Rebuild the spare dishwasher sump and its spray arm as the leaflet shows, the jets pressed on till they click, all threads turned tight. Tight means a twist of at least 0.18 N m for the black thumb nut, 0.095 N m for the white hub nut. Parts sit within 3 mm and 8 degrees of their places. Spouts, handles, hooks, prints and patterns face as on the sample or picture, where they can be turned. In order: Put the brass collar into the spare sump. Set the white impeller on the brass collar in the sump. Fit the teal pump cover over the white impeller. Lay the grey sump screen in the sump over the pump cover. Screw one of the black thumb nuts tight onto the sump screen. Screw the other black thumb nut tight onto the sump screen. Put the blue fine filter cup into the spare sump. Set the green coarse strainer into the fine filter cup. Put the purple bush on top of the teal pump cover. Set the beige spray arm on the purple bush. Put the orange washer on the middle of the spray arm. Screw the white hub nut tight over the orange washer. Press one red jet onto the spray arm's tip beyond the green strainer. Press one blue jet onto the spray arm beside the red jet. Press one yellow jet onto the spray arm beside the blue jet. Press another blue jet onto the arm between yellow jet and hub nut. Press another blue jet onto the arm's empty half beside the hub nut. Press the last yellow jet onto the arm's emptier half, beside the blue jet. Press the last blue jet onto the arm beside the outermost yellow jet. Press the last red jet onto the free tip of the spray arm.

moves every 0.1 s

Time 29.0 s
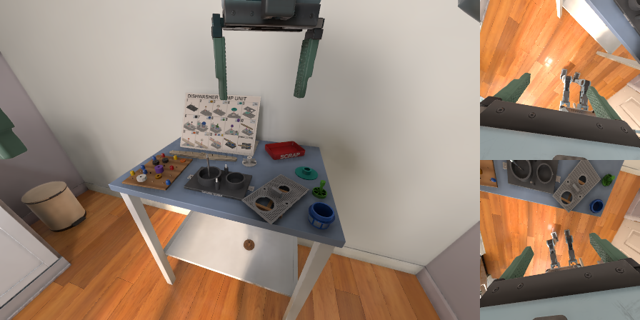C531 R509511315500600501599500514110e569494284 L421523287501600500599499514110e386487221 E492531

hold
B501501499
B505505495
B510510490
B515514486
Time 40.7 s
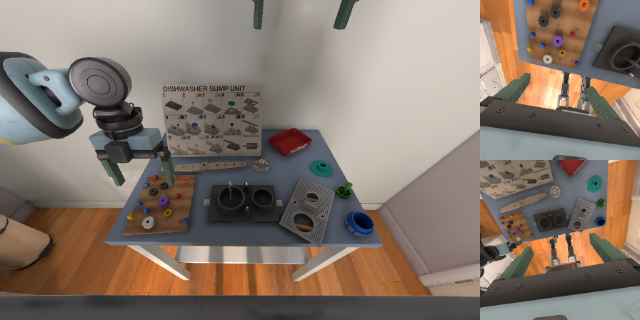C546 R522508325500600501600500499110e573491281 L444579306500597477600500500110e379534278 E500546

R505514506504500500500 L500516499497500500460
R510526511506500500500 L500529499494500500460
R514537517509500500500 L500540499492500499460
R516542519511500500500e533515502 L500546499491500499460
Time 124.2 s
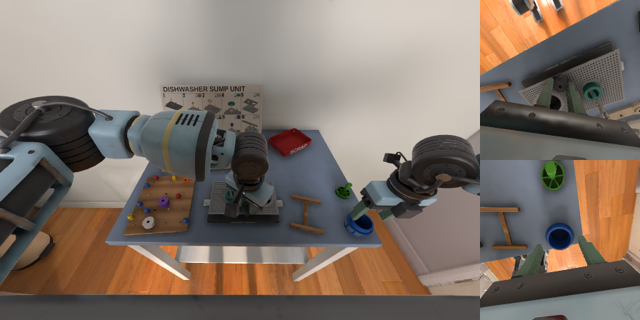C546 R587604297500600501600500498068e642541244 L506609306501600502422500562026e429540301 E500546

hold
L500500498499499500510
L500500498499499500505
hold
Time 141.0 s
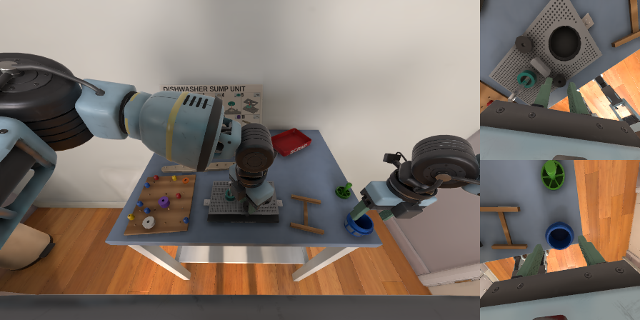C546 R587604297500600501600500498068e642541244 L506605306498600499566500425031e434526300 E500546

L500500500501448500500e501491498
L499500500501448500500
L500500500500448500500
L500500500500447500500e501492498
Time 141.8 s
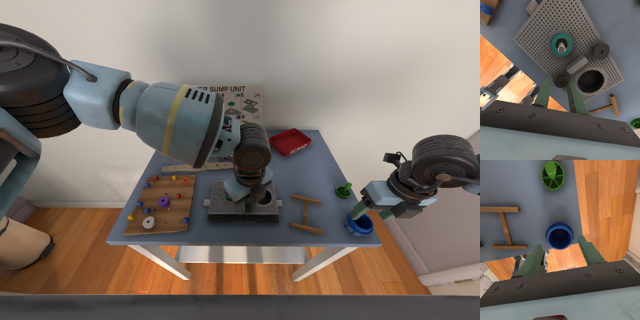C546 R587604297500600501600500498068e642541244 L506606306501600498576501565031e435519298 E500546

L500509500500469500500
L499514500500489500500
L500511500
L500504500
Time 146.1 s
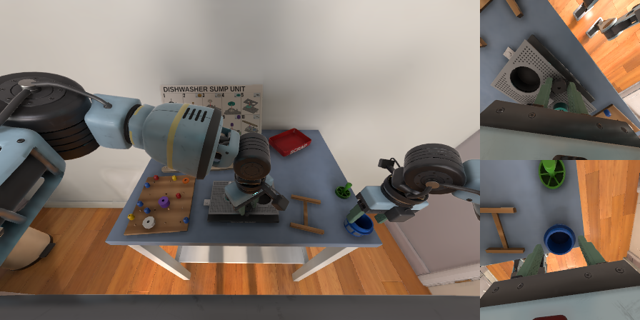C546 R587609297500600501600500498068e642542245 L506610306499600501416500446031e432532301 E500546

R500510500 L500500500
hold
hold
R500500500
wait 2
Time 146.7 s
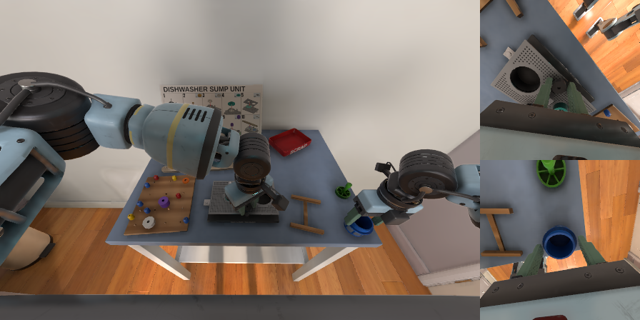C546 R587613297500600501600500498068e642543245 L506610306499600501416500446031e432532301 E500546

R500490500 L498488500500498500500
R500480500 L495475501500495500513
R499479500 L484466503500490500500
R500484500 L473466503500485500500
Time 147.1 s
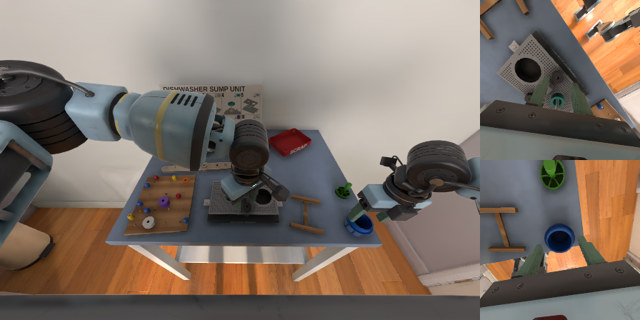C546 R587607297500600501600500498068e642542244 L502601306499600501421500439044e428527300 E500546

R500491500 L465469505500483500500
R500497500 L461476505500482500500e464483488
L459487505499482500500e462489486
L456498506499482500500e461498485
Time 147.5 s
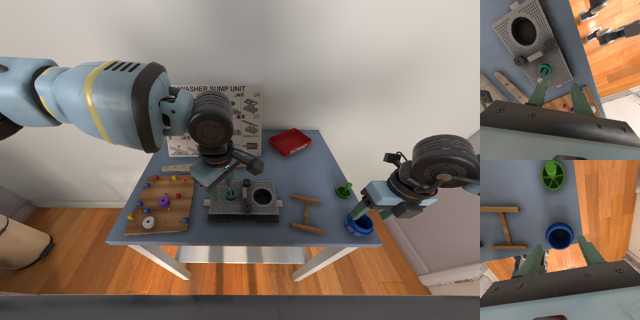C546 R587604297500600501600500498068e642541244 L489591308499600501437501422044e412520294 E500546

L454508507499482500500e459505485
L453515507500482500500e461509484
L453517506500483500500e462509482
L453517506500483500500
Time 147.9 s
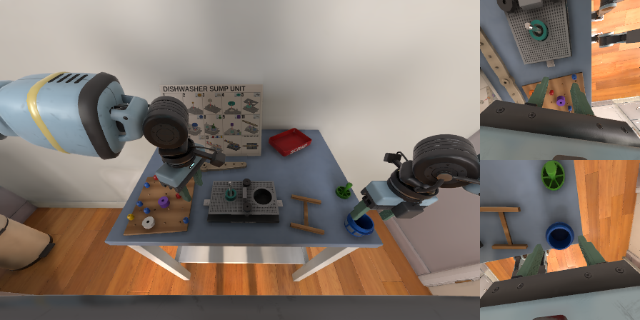C546 R587604297500600501600500498068e643541244 L466595311500600500463500407044e394523287 E500546

L453516507500482500500
L453517507499482500500
L455518507500483500500
L460519506500484500500e477509480
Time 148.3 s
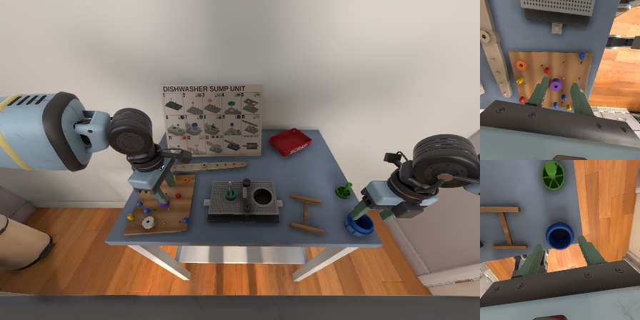C546 R587604297500600501600500498068e643541244 L445603314500600500489500401044e380529277 E500546

L474519504500488500500
L488517502500494500500
L497511500500498501500
hold
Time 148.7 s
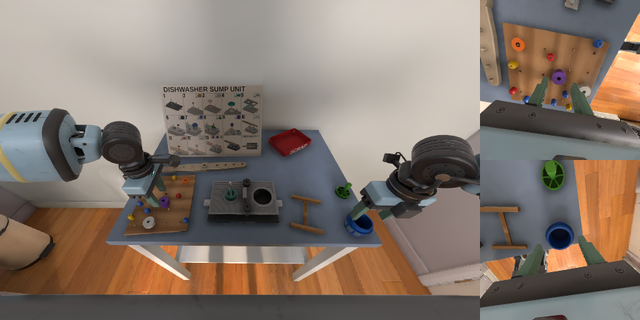C546 R587605297500600501600500498068e642541244 L438610315500600499500499400044e376533274 E500546

L501500500500500500500
hold
L500500500
hold
hold
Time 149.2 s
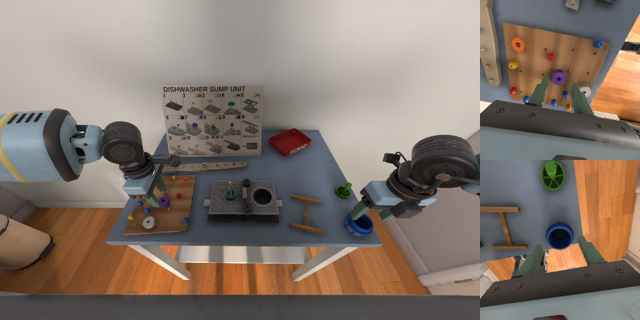C546 R587604297500600501600500498068e642541244 L438610315500600500500500400044e376533274 E500546

R500510500
R499519500
R500520500
R500516500
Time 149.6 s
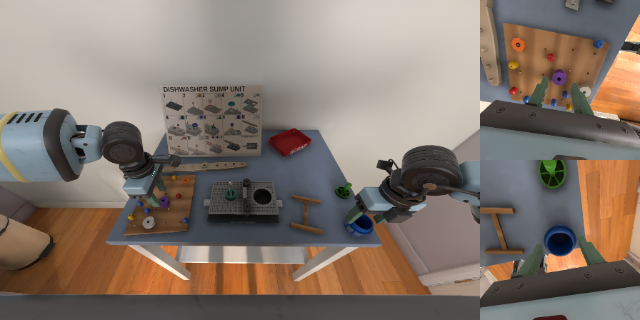C546 R587611297500600501600500498068e642543245 L438610315500600500500500400044e376533274 E500546

R500510500
hold
hold
hold
R500500500499500500482
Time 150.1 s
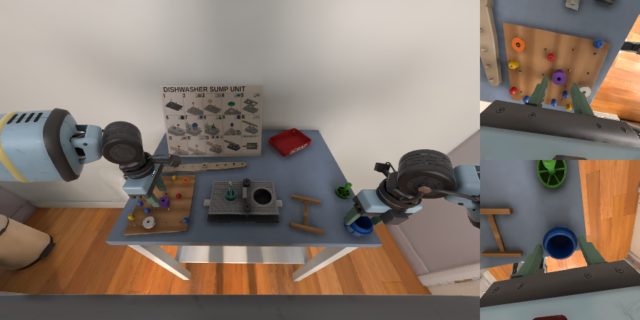C546 R587613297500600501600500498068e642543245 L438610315500600500500500400044e376533274 E500546

hold
hold
hold
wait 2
R497487501
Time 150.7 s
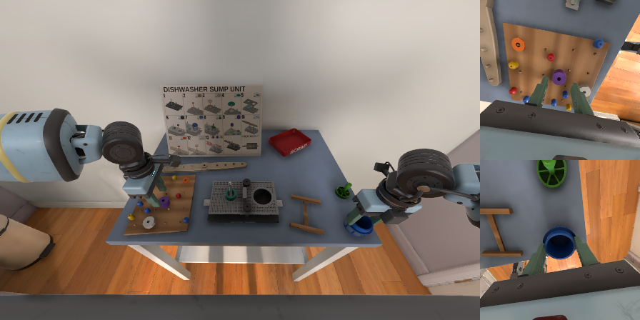C546 R587613297500600500600500498055e642543246 L438610315500600500500500400044e376533274 E500546

R491475502
R476474507e491486522
R461479512
R453484515
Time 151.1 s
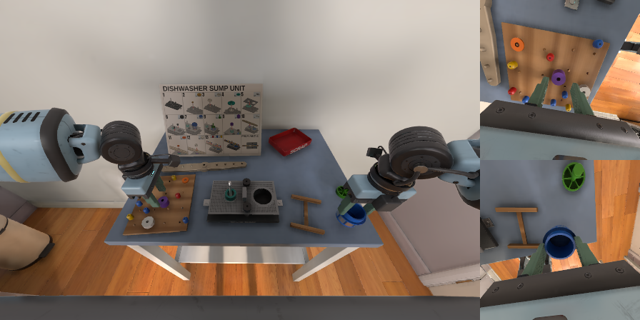C546 R574601301501600500600499498055e638537254 L438609315500600500501500400044e376533274 E500546

R450489515
R449493514
R449494515e463489543
R448494515e460489540
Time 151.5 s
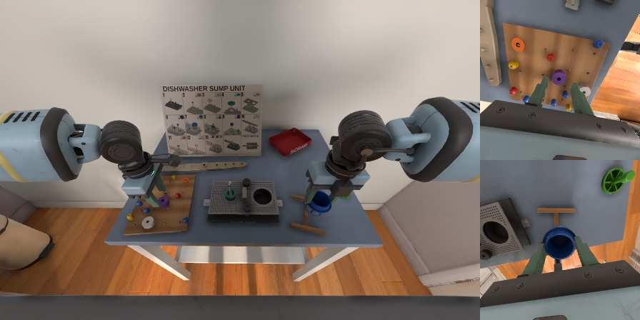C546 R552598307501600500600499498055e624533274 L438610315500600500500500400044e376533274 E500546

R448493515e458490536
R449495515
R450496515
R451499514
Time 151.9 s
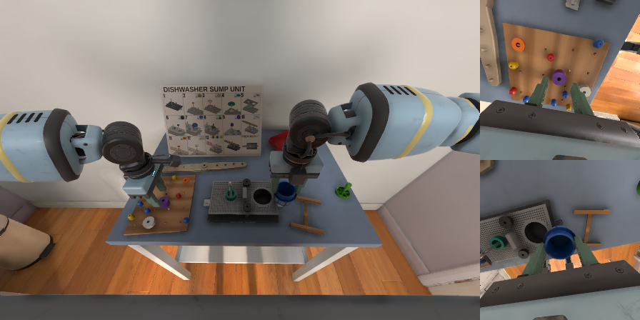C546 R530597314501600500600499498055e605531289 L438610315500600500500500400044e376533274 E500546

R455501513
R469507509
R485511504
R496509502
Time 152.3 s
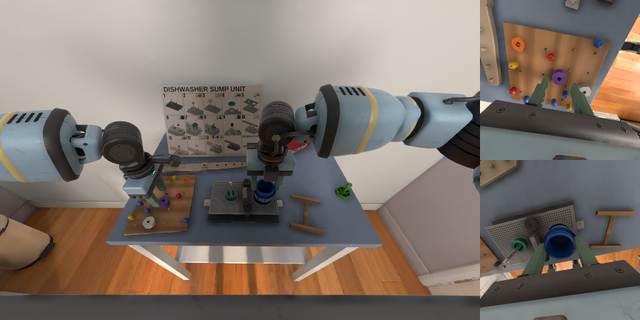C546 R519599317501600500600499498055e592533296 L438610315500600500500500400044e377533274 E500546

hold
hold
hold
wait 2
R500501499e499497500
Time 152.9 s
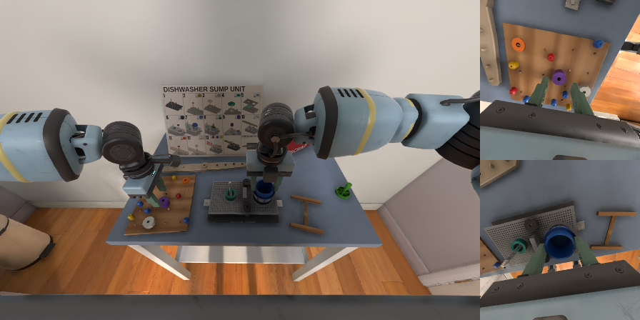C546 R519600317500600500600500498055e591533296 L438610315500600500500500400044e376533274 E500546

R499503499
R499504500
R500504500
R500505500
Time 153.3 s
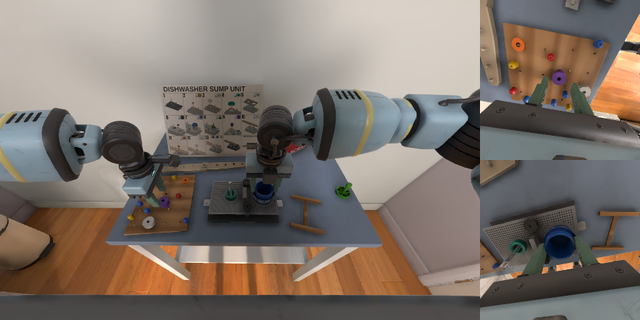C546 R518601317500600500600500498055e591533296 L438610315500600500500500400044e376533274 E500546

R500506500
hold
hold
hold
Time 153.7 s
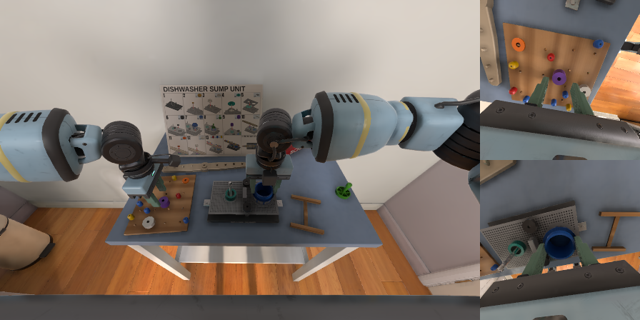C546 R518603317500600500600500498055e591534296 L438610315500600500500500400044e376533274 E500546

R501507500
R501514500
R501515500
R500510500
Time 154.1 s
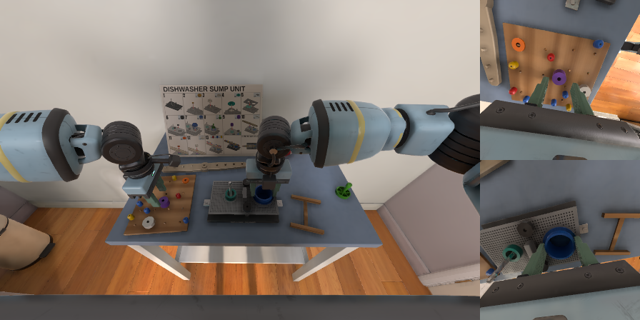C546 R519608317500600500600500498055e591536296 L438610315500600500500500400044e376533274 E500546

R500505500
hold
R500500500
hold
R500500500499500500510
R500500500499500500509
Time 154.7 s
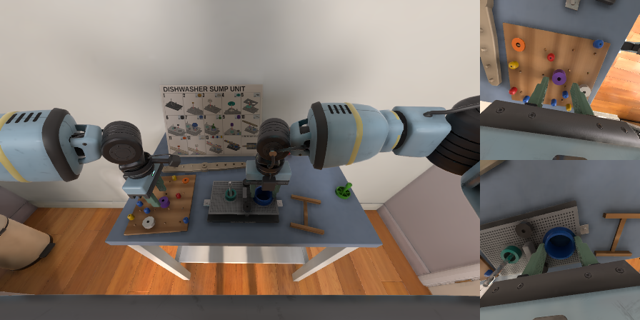C546 R519609317500600500600500498059e591537297 L438610315500600500500500400044e376533274 E500546

hold
hold
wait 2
R506490501
R514481502500500500463
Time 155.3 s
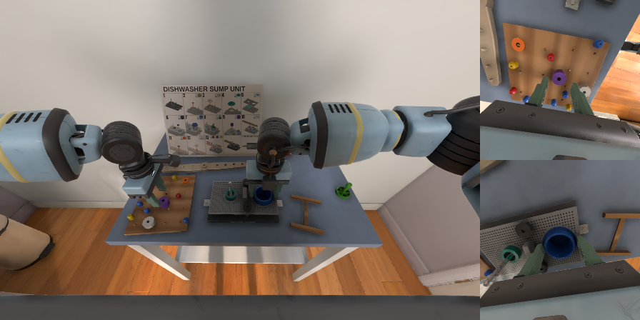C546 R520607317500600499600500498064e592537296 L438610315500600500500500400044e376533274 E500546

R529481504
R547489506e537492482
R552492507e540493478
R552495507501500500500
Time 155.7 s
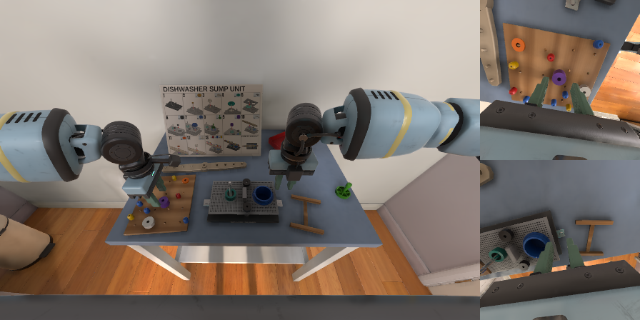C546 R533601319500600500600500498027e605533289 L438610315500600500500500400044e376533274 E500546

R552497507
R552498506
R552498506
R553498507
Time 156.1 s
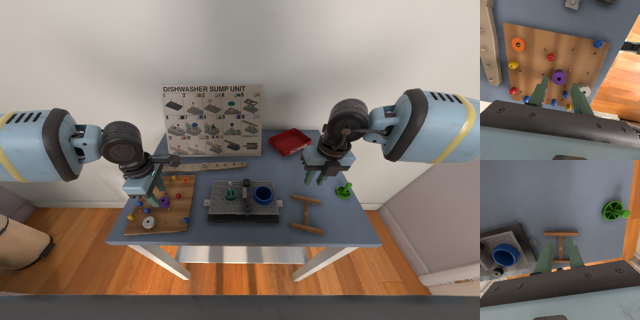C546 R556600322500600500600500498027e621535277 L438610315500600500500500400044e376533274 E500546

R553498507e524500474
R552498507
R550498507
R547501506
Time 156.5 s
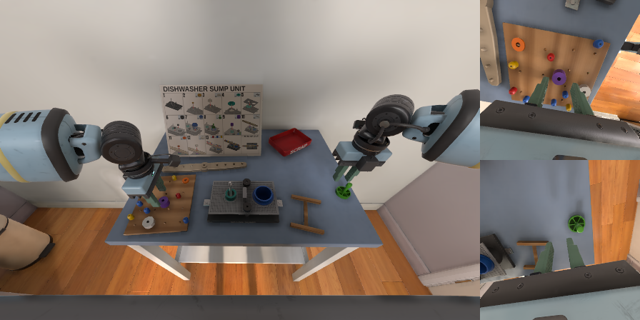C546 R579599325500600500600500498027e631536266 L438610315500600500500500400044e376533274 E500546

R533508504
R516513502
R505510501
hold
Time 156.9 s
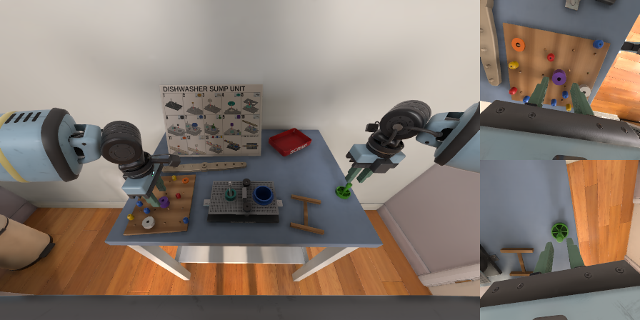C546 R591602326500600500600500498027e633538262 L438610315500600500500500400044e376533274 E500546

hold
R499500500
hold
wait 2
R500510500
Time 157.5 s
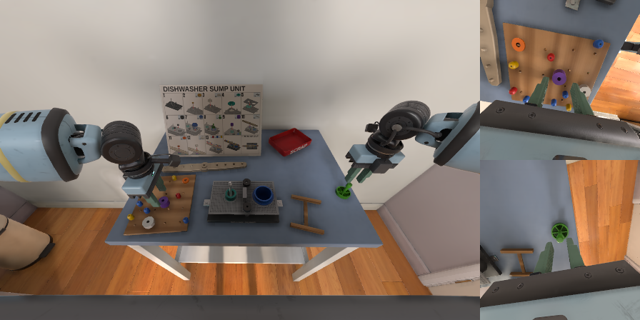C546 R591603326500600500600500498027e633538263 L438610315500600500500500400044e376533274 E500546

R500519500
R500520500
R500516500
R500510499
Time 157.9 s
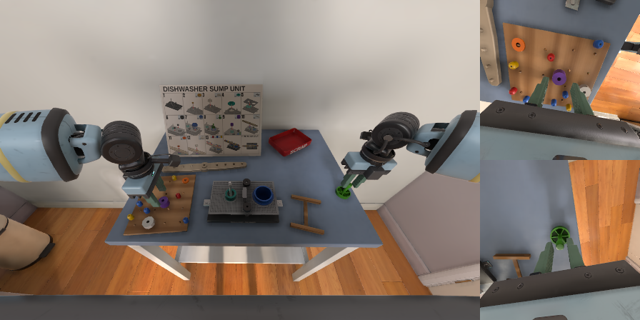C546 R591610326500600500600500498027e633541263 L438610315500600500500500400044e376533274 E500546

Re499497501
R500500500
hold
R500500500500500500482
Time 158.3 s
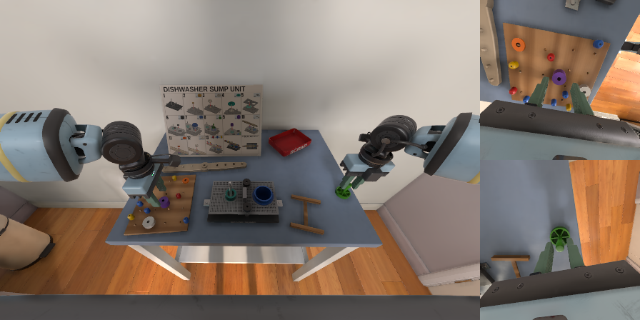C546 R591611326500600500600500498027e633540264 L438610315500600500500500400044e376533274 E500546

hold
hold
hold
hold
R500500500500500500495
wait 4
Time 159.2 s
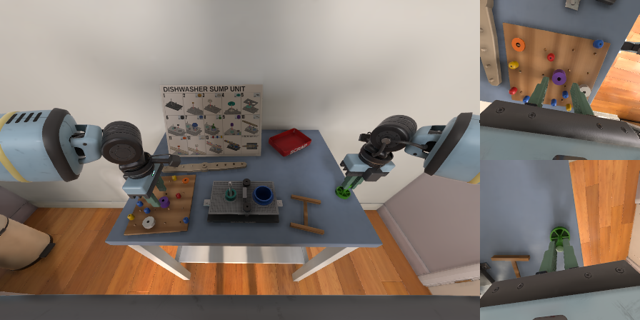C546 R591611326500600500600500498014e633540264 L438610315500600500500500400044e376533274 E500546

R496487500 L500509500
R490475499500499500500 L500519501
R474472497500498500500 L500521501
R459477495500498500500 L500517501
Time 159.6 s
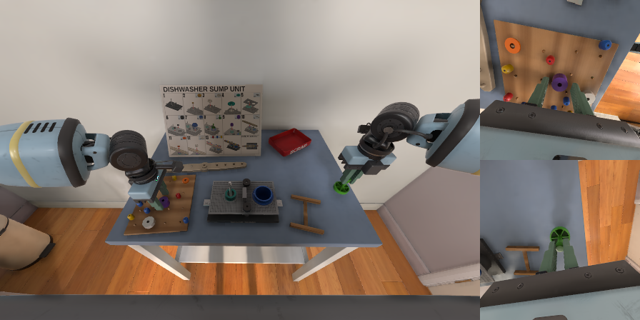C546 R583602325500600501600500500014e632538265 L438617316500600499501499400044e377536276 E500546

R449482493500497500500 L500509500
R447487493e478489525 L500503500
R447489493500498500500e475487526
R447490493500497500500
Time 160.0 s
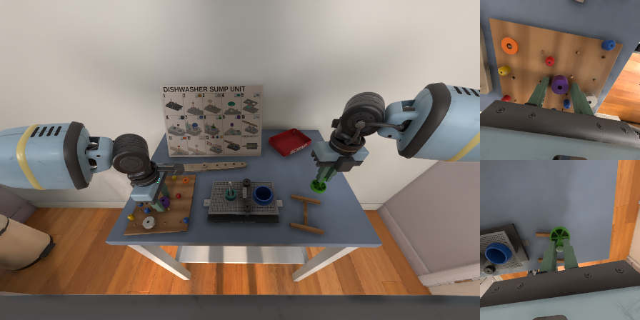C546 R560596322501600501600499503014e623533275 L438619316500600500500500400044e377537276 E500546

R446490492499497500500
R446490492500498501500
R447491493500498501500e465492524
R447493493500497501500e461490523
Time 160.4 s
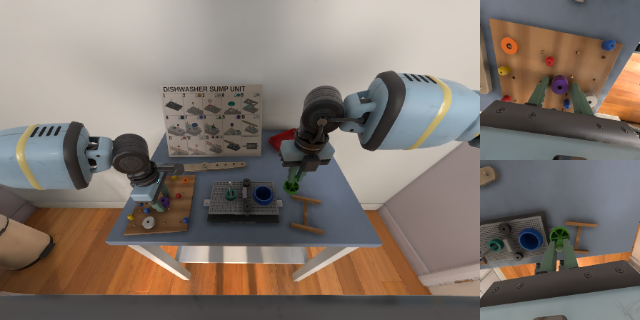C546 R537592319500600501600500507014e609530286 L438619316500600500500500400044e377537276 E500546

R448495493500497500500
R452499493500498500500
R467506495
R484511498500499501500
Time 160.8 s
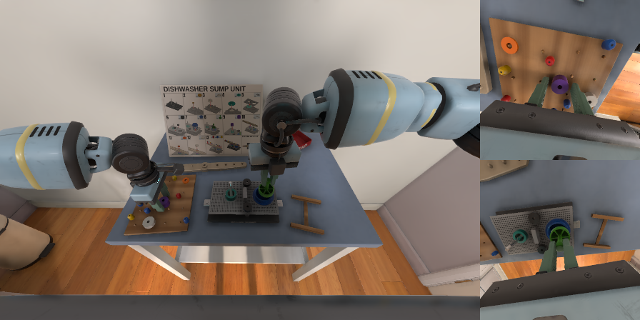C546 R519593317501600500600499510014e593528294 L438618316500600500500500400044e377537276 E500546

R495509500
R499504500
hold
hold
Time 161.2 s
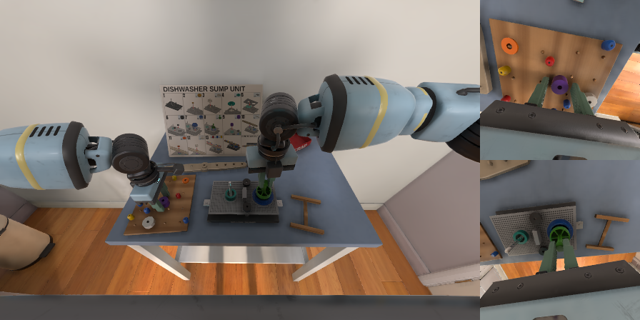C546 R519595317500600500599500510014e592529295 L438618316500600500500500400044e377537276 E500546

hold
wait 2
R502500501500500507500 L500500500500500500479
R503501501499500513500
R504502501499500512500
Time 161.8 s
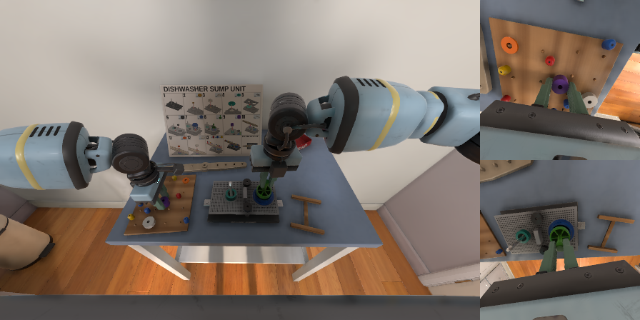C546 R519595317491600500599509510014e598532293 L438619316500600500500500400030e377537276 E500546

R502502500500500507500
R502502500500500503500
R503502501500500500500 L499500500500500500492
R501502501500500496500
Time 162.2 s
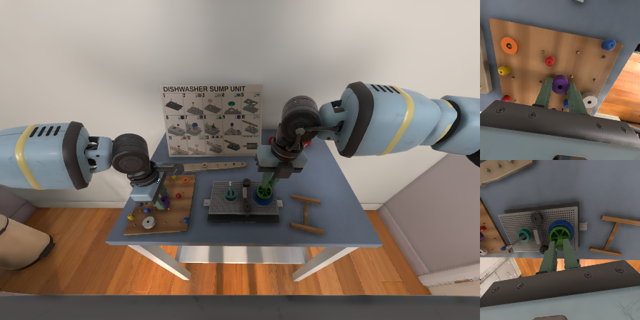C546 R521596317484599500598516510014e602534291 L438618316500600500500500400029e377537276 E500546

R498502500501500492500
R495503499501500490500
R494504499501500490500
R496503500501500493500
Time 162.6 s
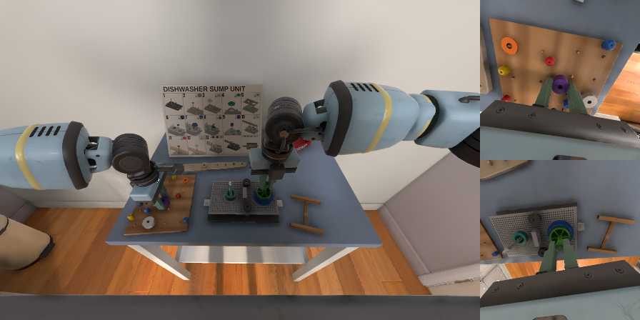C546 R519597317496600501599504510014e594532295 L438618316500600500500500400029e377537276 E500546

hold
hold
hold
R500512499e498502501
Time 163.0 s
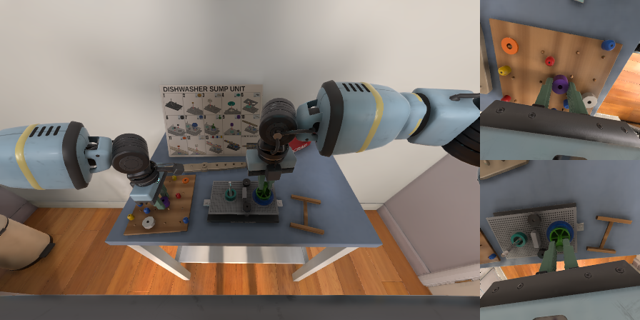C546 R519597317500600501599500510014e592531295 L438618316500600500500500400029e377537276 E500546

R500523499
R500523499
R500516500 L500500500
R500509500
